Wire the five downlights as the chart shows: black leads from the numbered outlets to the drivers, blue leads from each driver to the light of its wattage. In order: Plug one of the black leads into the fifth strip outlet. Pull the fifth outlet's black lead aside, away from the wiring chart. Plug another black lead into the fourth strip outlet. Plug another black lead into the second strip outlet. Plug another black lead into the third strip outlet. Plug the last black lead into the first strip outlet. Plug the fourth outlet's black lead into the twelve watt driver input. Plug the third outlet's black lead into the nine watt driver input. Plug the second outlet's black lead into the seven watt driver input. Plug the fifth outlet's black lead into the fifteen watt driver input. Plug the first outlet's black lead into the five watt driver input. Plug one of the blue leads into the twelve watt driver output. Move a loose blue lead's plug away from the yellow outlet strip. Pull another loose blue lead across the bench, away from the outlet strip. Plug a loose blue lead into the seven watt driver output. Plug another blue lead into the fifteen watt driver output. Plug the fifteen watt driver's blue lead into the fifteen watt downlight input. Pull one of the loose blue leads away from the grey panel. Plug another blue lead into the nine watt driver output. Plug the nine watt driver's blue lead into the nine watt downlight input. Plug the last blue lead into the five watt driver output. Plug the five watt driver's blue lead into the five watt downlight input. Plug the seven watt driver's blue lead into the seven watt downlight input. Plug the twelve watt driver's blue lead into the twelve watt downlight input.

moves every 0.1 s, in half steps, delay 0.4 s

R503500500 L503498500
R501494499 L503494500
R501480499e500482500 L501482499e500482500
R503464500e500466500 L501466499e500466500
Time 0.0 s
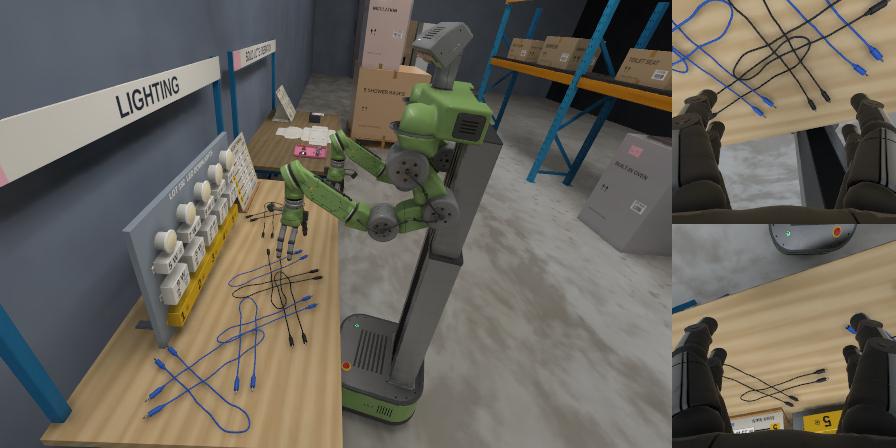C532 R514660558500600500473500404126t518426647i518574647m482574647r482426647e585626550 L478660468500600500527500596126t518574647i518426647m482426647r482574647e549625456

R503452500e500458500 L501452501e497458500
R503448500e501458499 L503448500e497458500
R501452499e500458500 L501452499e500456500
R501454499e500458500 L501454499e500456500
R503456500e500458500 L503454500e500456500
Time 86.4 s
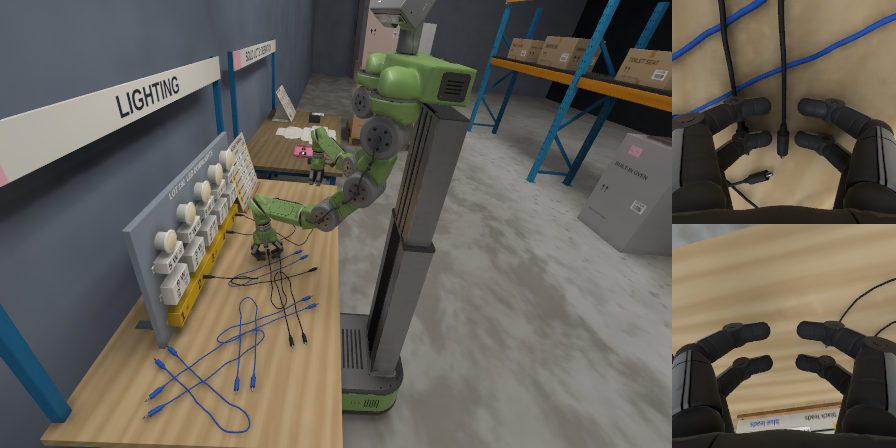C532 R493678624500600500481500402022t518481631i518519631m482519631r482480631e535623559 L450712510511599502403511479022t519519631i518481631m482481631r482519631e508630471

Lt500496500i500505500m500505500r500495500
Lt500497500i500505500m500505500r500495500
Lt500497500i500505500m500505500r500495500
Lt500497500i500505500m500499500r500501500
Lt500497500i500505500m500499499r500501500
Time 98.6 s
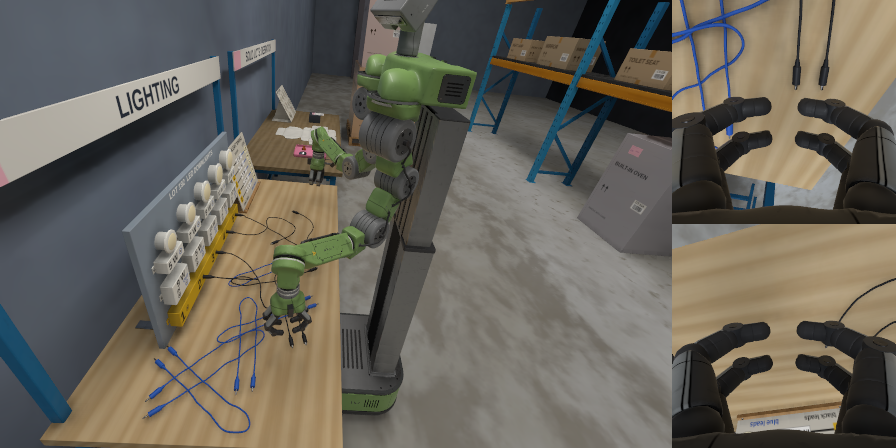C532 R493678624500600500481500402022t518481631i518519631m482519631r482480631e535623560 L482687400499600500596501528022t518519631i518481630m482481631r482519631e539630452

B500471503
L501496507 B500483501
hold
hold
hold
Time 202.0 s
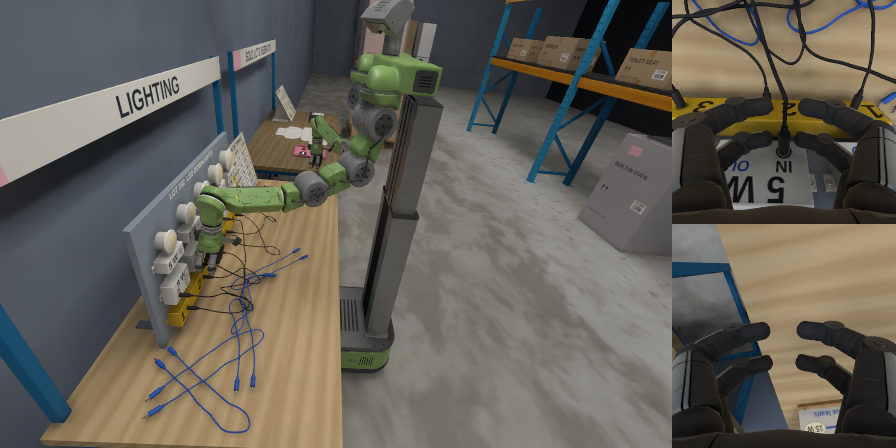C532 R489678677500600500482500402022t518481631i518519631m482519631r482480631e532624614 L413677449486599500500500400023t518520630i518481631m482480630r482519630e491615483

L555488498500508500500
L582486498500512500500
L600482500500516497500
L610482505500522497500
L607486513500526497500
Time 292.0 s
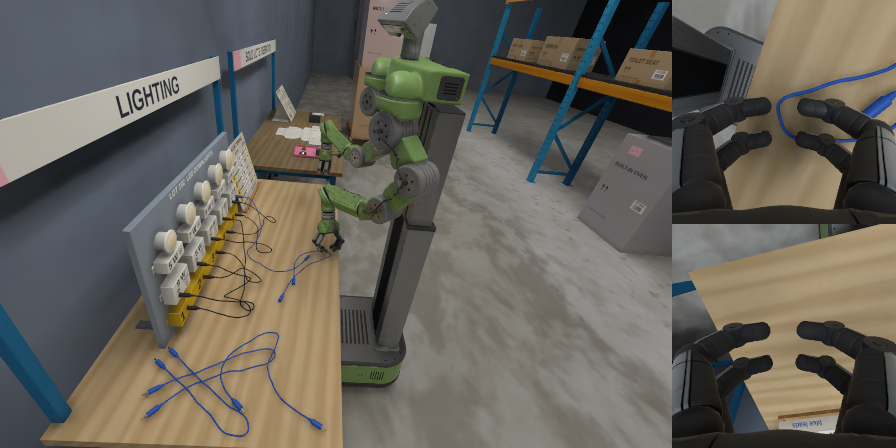C532 R502678658500600500482500402022t518481631i518519631m482519631r482480631e544624594 L513708522509596474406500466022t519519630i518481631m482480630r482520630e554626482

L493462498
L490458498
L489464499
L493476498
L496486498
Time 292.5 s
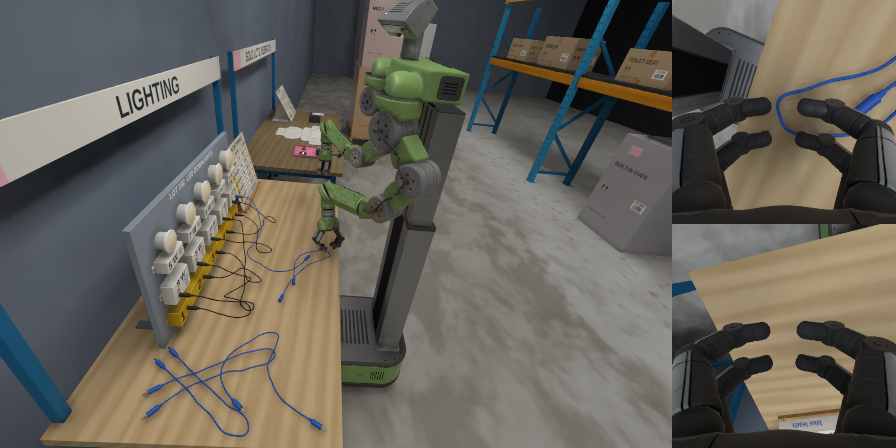C532 R502678658500600500482500402022t518481631i518519631m482519631r482480631e544624594 L512704522509596475406500466022t519519630i518481631m482481630r482519630e555625481

hold
hold
hold
hold
hold
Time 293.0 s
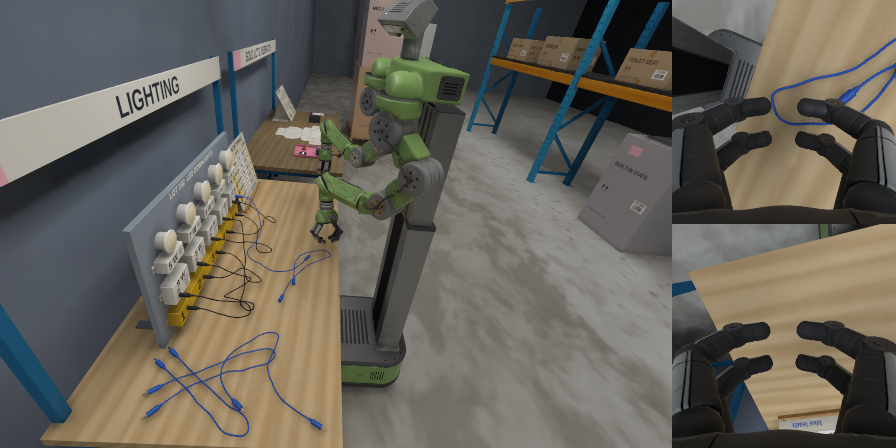C532 R502678658500600500482500402022t518481631i518519631m482519631r482480631e544624594 L510696522509596475406500466022t519519630i518481631m482481630r482519630e555622482

L501500499
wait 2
L496500484501488501500
L491498470503472500500
L484496455504456502500
L478496444504444504500
L474496439504440504500
L466494442505438506500
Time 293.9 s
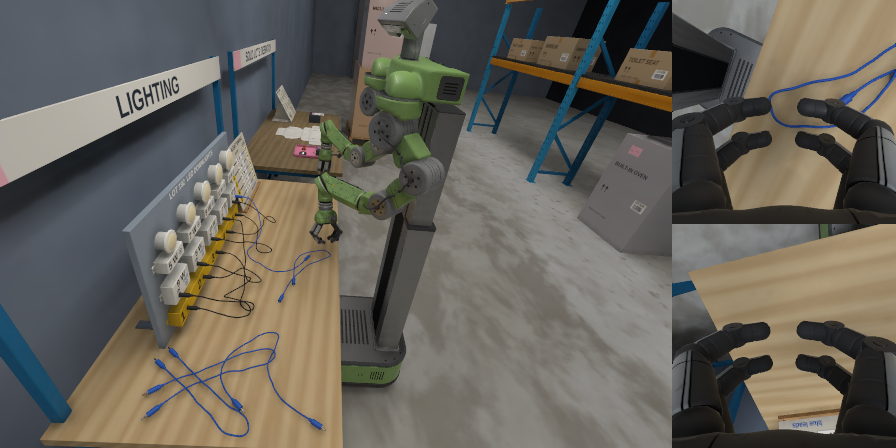C532 R502678658500600500482500402022t518481631i518519631m482519631r482480631e544624594 L509696520511596476408500460022t519519630i518481631m482481630r482519630e555622482

L447494448503440506500
L426496454501442507500
L408496459500448506500
L400496461500454506500
L400494456500454506500
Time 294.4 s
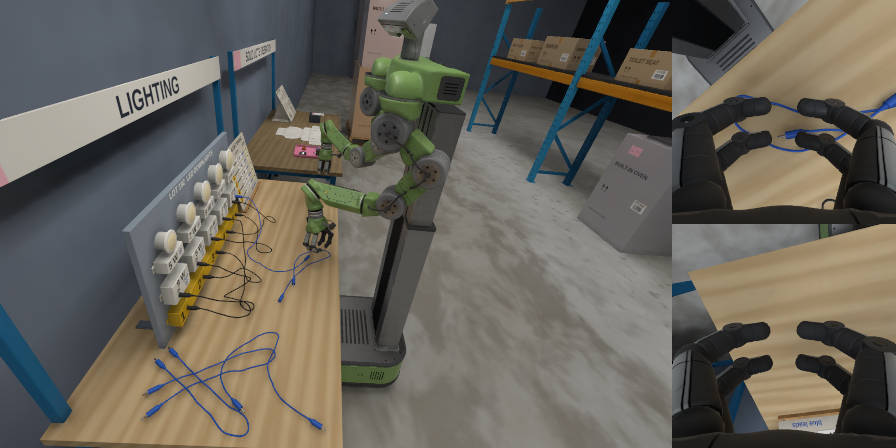C532 R502678658500600500482500402022t518481631i518519631m482519631r482480631e544624594 L501695506518598489443501418022t519519630i518481631m482481630r482519630e560621482

L409494448498452507500
L431494436498448510500
L451494426498442510500
L475494422497440508500
L491494425497438508500
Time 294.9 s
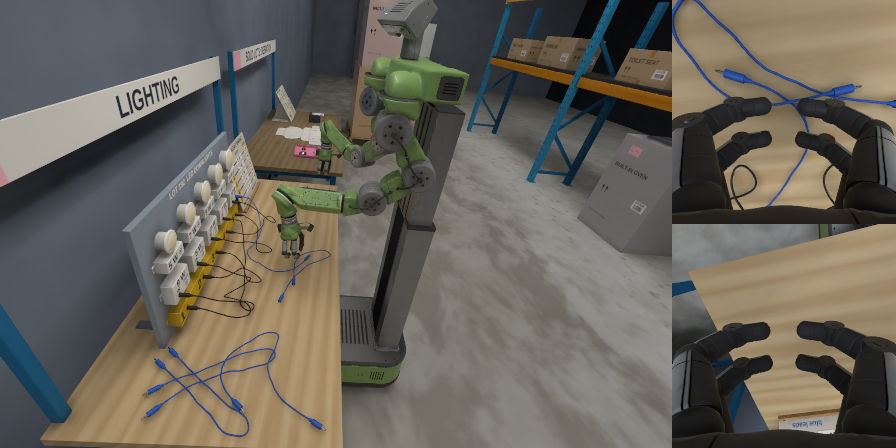C532 R502678658500600500482500402022t518481631i518519631m482519631r482480631e544624594 L476694494517599499487501401022t519519630i518481631m482481630r482519630e544622488

L500494429497438508500
L503494435495438507500
L503496441494438505500
L504500445493438504500
L508508452493440504500
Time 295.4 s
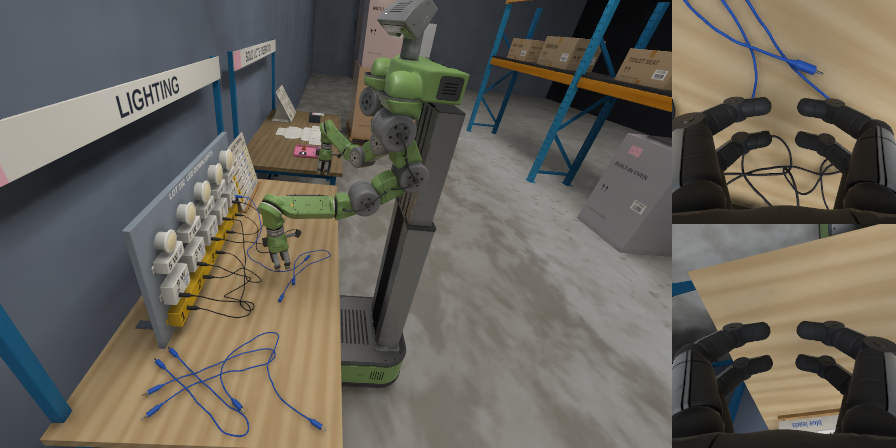C532 R502678658500600500482500402022t518481631i518519631m482519631r482480631e544624594 L467693472508600505548501412022t519519630i518481631m482481630r482519630e537621485

L513518461493440504500
L522534477493446504500
L527546491494458503500
L523542498497472503500
L515530502499484501500
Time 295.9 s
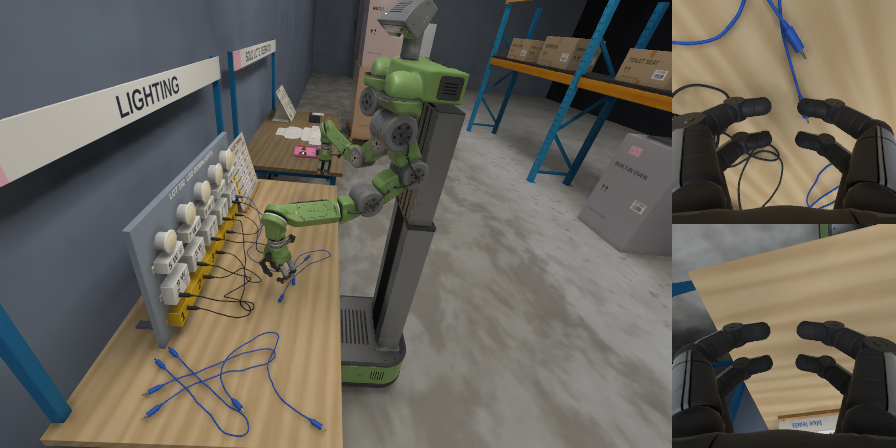C532 R502678658500600500482500402022t518481631i518519631m482519631r482480631e544624594 L467694459502600503586500449022t519519630i518481631m482481630r482519630e538620483

L508514503499494501500
L504504502
hold
hold
L501510499
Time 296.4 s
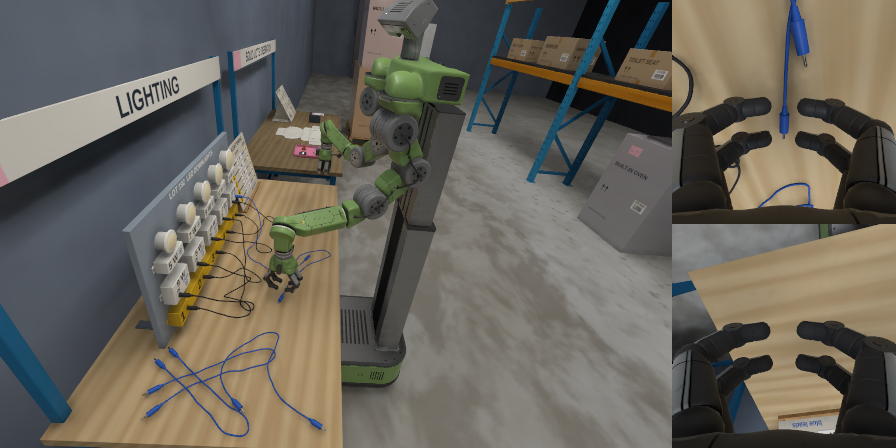C532 R502678658500600500482500402022t518481631i518519631m482519631r482480631e544624594 L472703457500600500597500477022t519519630i518481631m482481630r482519630e542623484

L501520499
L501526501
L501528501
L501526499500502500500
L501522499
L501516499
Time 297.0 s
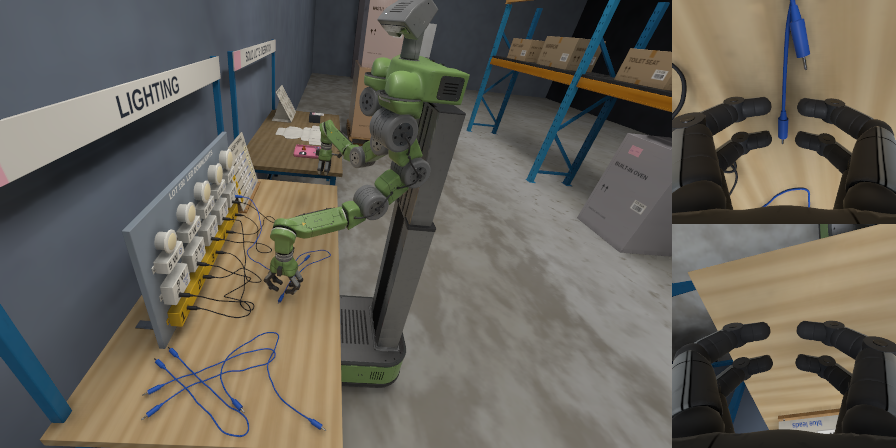C532 R502678658500600500482500402022t518481631i518519631m482519631r482480631e544624594 L472707457500600500597500477022t519519630i518481631m482481630r482519630e542624484

L503514500
hold
L503504500m500500501
Lr500500501
hold
